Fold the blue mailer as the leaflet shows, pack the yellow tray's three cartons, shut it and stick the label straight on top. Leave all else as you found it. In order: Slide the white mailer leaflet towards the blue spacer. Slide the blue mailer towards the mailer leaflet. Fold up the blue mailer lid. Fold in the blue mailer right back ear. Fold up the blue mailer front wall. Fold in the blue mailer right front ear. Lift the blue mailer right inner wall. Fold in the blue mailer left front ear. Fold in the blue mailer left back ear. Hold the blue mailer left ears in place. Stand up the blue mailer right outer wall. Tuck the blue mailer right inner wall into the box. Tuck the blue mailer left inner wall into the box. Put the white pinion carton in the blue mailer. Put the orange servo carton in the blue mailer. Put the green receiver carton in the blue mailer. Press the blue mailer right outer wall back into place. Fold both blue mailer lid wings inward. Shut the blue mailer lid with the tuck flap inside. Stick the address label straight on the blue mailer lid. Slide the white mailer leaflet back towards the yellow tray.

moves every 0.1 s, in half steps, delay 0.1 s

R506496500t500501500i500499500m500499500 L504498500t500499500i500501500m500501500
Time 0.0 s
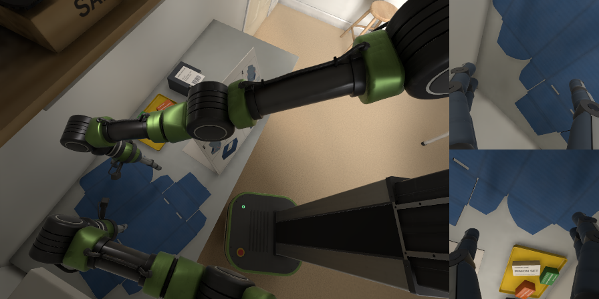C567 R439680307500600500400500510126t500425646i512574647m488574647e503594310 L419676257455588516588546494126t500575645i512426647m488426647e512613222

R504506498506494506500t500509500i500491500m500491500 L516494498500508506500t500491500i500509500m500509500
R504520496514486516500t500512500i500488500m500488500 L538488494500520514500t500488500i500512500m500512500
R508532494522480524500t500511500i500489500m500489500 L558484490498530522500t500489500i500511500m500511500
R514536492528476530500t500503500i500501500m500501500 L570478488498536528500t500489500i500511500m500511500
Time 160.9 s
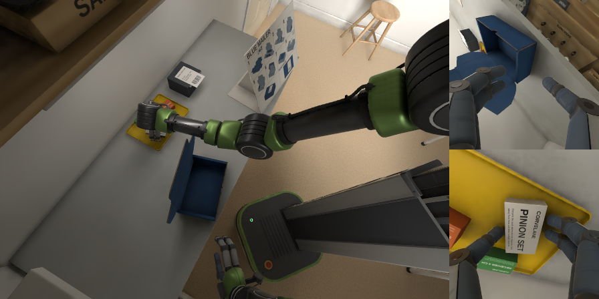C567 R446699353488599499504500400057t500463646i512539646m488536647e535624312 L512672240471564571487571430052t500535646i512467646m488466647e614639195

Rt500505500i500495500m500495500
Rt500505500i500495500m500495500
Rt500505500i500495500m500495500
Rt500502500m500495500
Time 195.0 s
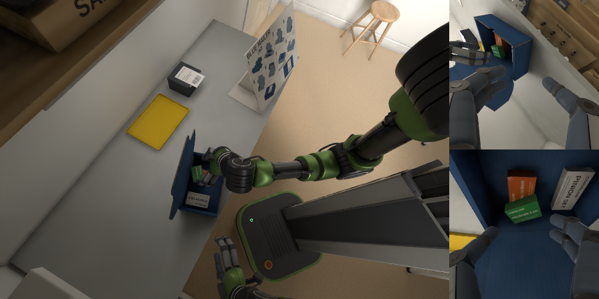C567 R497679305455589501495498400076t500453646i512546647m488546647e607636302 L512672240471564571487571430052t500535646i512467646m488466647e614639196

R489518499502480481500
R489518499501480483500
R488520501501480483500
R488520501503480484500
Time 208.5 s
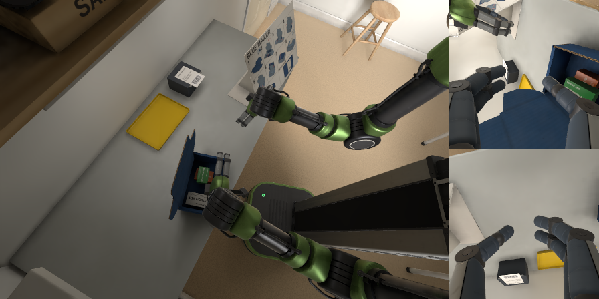C567 R536676360475596510449496414028t500477646i512522647m488522647e625639329 L512662305506548587487587453052t500535646i512467646m488466647e587638227

hold
hold
R475504462500490502500 L474476476507494491500
R448508424498480506500 L451452456517488483500
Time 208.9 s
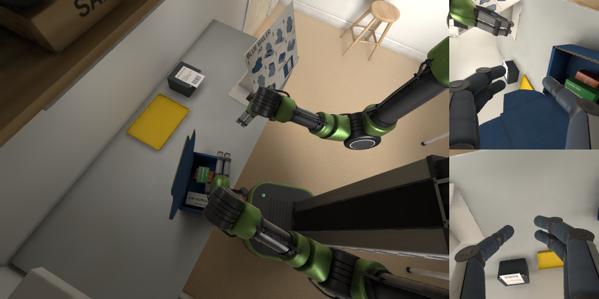C567 R536676359475596510449496414028t500477646i512522647m488522647e625639329 L512661305506548588488587453052t500535646i512467646m488466647e586638228

R426512391497472508500 L429434439522482474500
R415512378497470508500 L423430434526478470500
R412512374497468508500 L425436437526474472500
R412514374497468510500 L432444445524470474500
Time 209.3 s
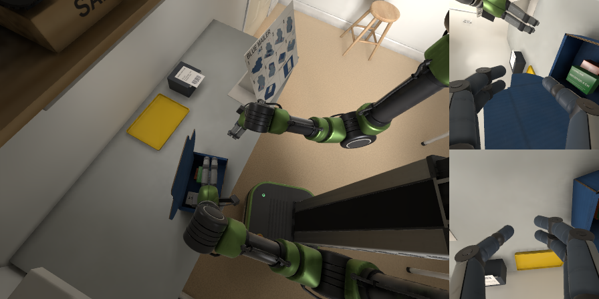C567 R524678342471595505463494407028t500477646i512522647m488522647e618639330 L500651295502536593505593464052t500535646i512467646m488466647e578637227

R412514374495468510500 L440454454522468474500
R417516380495468510500 L445458460522468476500
R433534409498476506500 L447464466520468474500
R454556443500484504500 L447466468520468472500
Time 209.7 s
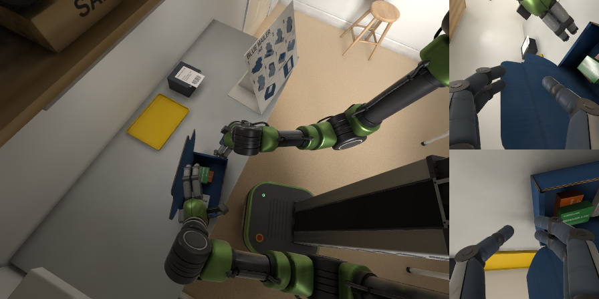C567 R510681324466594498479491403028t500477646i512522647m488522647e609639327 L490644289490525596523595478052t500535646i512467646m488466647e574636225

R470576474504492502500 L448468472520472468500
R479582492 L450470474519476464500
R490564499 L452470477517480463500
R496538500502500500500 L454472479515482463500
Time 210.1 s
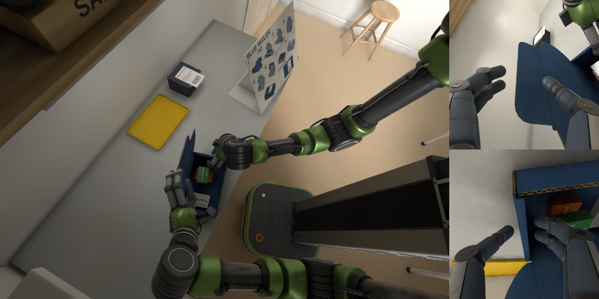C567 R506691320465594499482492402028t500477646i512522647m488522647e606638326 L483640285481519596539591490052t500535646i512467646m488466647e571635224

L467480486512486473500
L481488491
hold
hold
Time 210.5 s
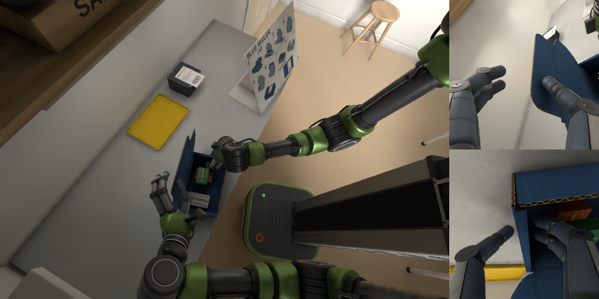C567 R506695321466594500482493402028t500477646i512522647m488522647e605638326 L477637283476516596552585499052t500535646i512467646m488466647e566633223

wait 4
R500498502 L502498502
hold
hold
Rt500506500i500495500m500494500 L502506502496500498500
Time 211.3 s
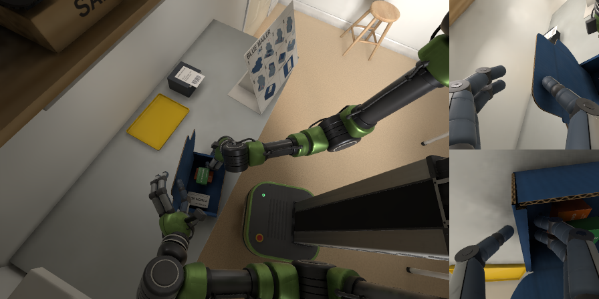C567 R505695321466594500482493402028t500477646i512522647m488522647e605638326 L477637283476516596553585499052t500535646i512467646m488466647e565633223

L502516500494500498500
Rt500506500i500495500 L502524500492500499500
Rt500506500i500495500m500494500 L502528500490500499500
Rt500506500i500495500m500494500 L502530500490500497500
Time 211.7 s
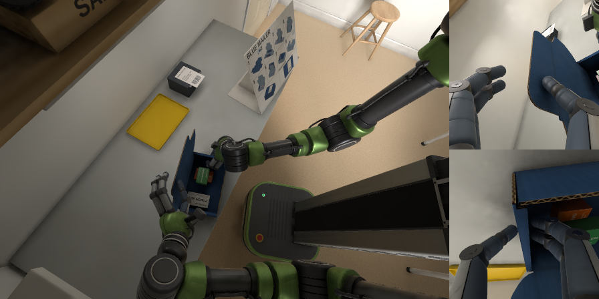C567 R505695321466594500482493402017t500483646i512517647m488517647e605638326 L477639283476518595553585497052t500535646i512467646m488466647e565633224

Rt500506500i500495500m500494500 L502530500490500497500
Rt500506500i500495500m500494500 L502528498490500497500
Rt500501500i500495500m500499500 L502528498488500497500
Rt500500499i500495500m500499499 L502528498488500497500
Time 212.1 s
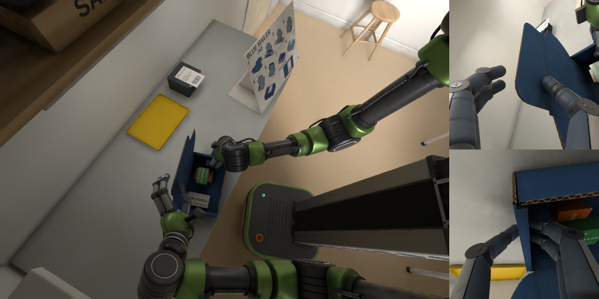C567 R505695321466594500482493402007t500488647i512512647m488512648e605638326 L477645283477525594555583492052t500535646i512467646m488466647e565632224

R502500500t500507497i500496498m500494497 L500528500488500499500
R502506500t500518492i500490495m500486494 L500528500490500499500
R502510500t500526487i500484492m500480492 L502528500490502501500
R502516500t500526485i500482491m500479490 L510520497491508511500
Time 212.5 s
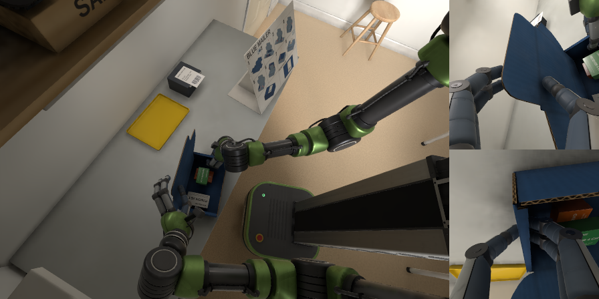C567 R505695321465594500482493402004t500489645i512510646m488511647e605638326 L477649282477530592556582487052t500535646i512467646m488466647e565632225

R502520500t500525486 L516512497492514523500
R502520500 L522504494492520533500
Rt500524487 L522500494493522539500
L522498494493524543500
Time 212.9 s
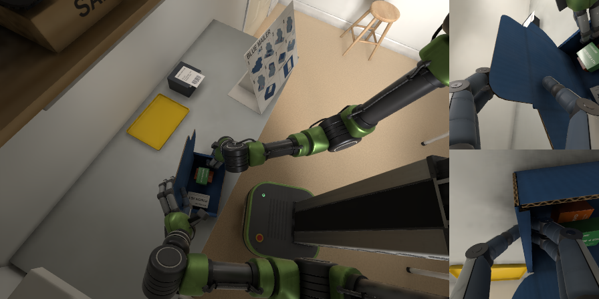C567 R505695321465594500482493402003t500490645i512510646m488510646e605638326 L480651282481531593542588479052t500535646i512467646m488466647e567633225

L522498494493524543500
L522498494493524543500i500499501
L522498494495524542500
L520500497495524542500
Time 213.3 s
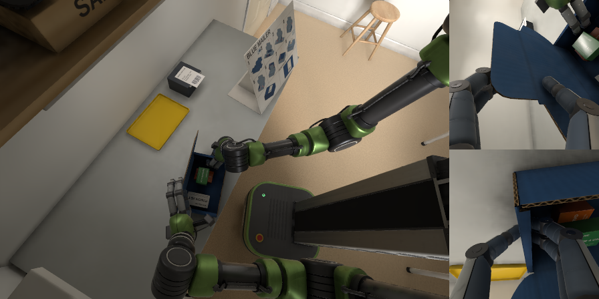C567 R505695321465594500482493402003t500490645i512510646m488511646e605638326 L483651281486531594518594472052t500535646i512466647m488466647e572635224

L516500497495524542500t500500499
L514502499495524542500
L512504499495522544500
L512506499495522544500
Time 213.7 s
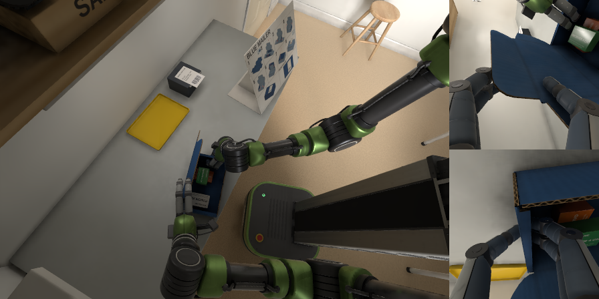C567 R505695321465593500482493402003t500490645i512510646m488511646e605638326 L486651280491530595497595469053t500536645i512466647m488466647e574636224

L512508501495522546500t500499500
L512510501495522546500t500499500
L510512501495522546500t500499500
L510516501495520546500
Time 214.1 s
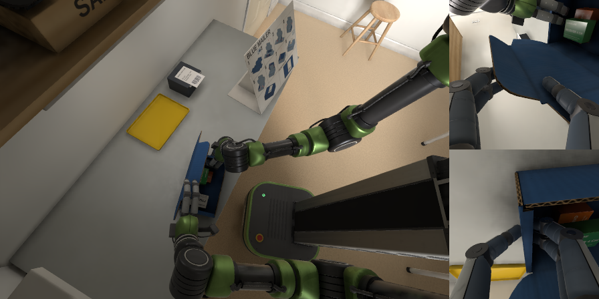C567 R505695321465593500482493402003t500490645i512511646m488510646e605638326 L488653280496530595469590470051t500534645i512466647m488466647e580637223

L510520501496516548500
L510530501498512550500
L508544499497508546500t500503501
L502568502498500528500t500505501i500501499
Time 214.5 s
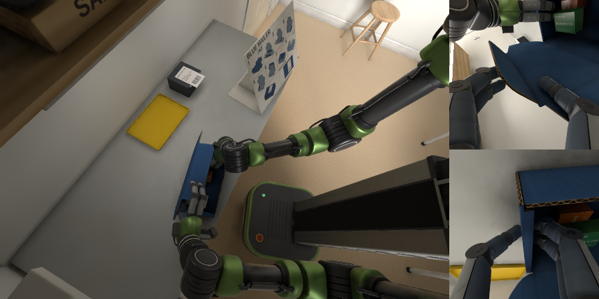C567 R505695321464593500482493402003t500491644i512511646m488510646e605638326 L489656280495531595445579472048t500530645i512465647m488466647e586638223

L496582502499492508500t500506501
L494572502t500506501
L496546502500494494500t500505501i500505500
Lt500501500i500501500
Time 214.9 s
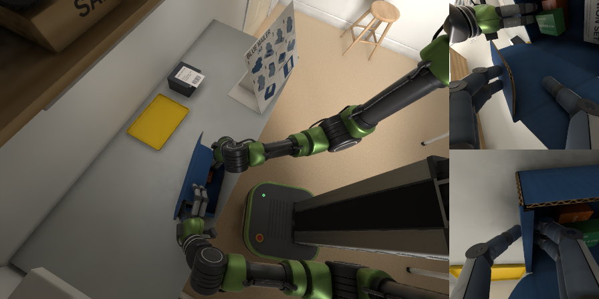C567 R505695321464593500482493402003t500491644i512511646m488510646e605638326 L488666280491530595443577470058t500536646i512463646m488461647e589638222

L502510504500498498500t500493499i500504500m500509500
L510488499499504508500t500484496i500510499m500516498
L519466491497508514500t500477493i500517497m500523496
L530448470497510516500t500505501i500502501m500505500
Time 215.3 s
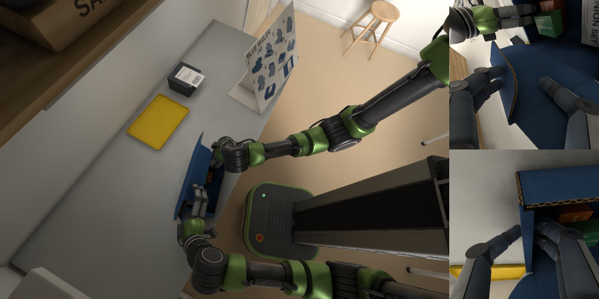C567 R505695321464593500482493402003t500491644i512511646m488510646e605638326 L489665280491530595442576471045t500527644i512466646m488465646e589639222

L538442445497508512500i500498501
L536448421i500494502m500491502
L529458408i500497500m500495501
L517474427t500502500m500498500
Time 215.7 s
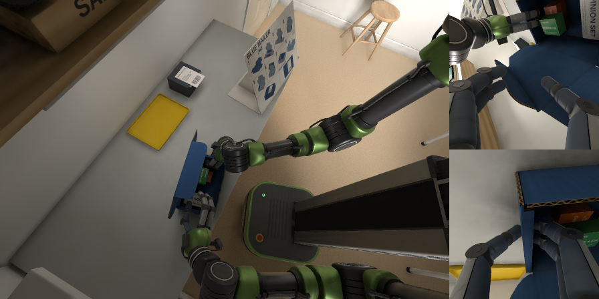C567 R505695321465593500482493402003t500491644i512511646m488510646e605638326 L494657271493531595436571472051t500534646i512467647m488467647e594639221

hold
L503494484
hold
hold
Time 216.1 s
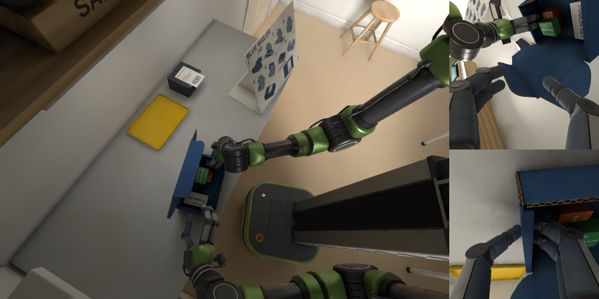C567 R505695321465594500482493402003t500491644i512511646m488510646e605638326 L496655264493531595436571472053t500535646i512466647m488465647e596639221

Lm500501500
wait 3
L498502502
hold
hold
L498500500
hold
hold
Rt500512494i500490496m500489496 L488496501491508509500t500495500i500505500m500505500
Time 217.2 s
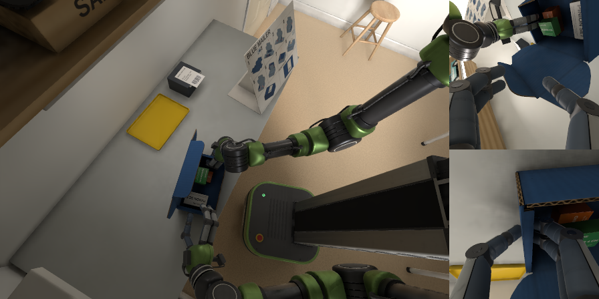C567 R505695321465593500482493402003t500491644i512511646m488510646e605638326 L495655264493531595436571472052t500535646i512466647m488466647e595639221

Rt500500501i500499500m500499500 L476494500479514518500
Rt500499500i500501500m500501500 L466492501470522524500t500495500i500505500m500505500
R506510500t500497500i500503500m500503500 L462492499466524527500t500495500i500505500m500505500
R512464499t500497500i500503500m500504500 L460492499464524529500t500493498i500505499m500505499
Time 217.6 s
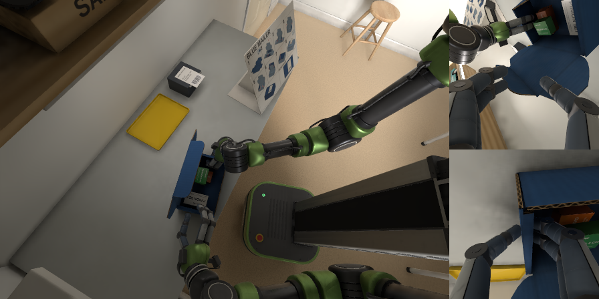C567 R505697321465594500482493402007t500488645i512513646m488512647e605638326 L492654264497540592428563470043t500530646i512470647m488471647e589639221

R518418499500498500500t500491500i500508500m500508500 L462490499464524529500t500497500i500503500m500503500
R514392505500490502500t500486500i500514500m500513500 L464490499464524531500t500493498i500506499m500506499
R507394514498478504500t500488500i500511500m500511500 L464490499466524531500t500501501i500500501m500500501
R492412527496466506500m500507500 L464492499466524529500i500499500m500499500
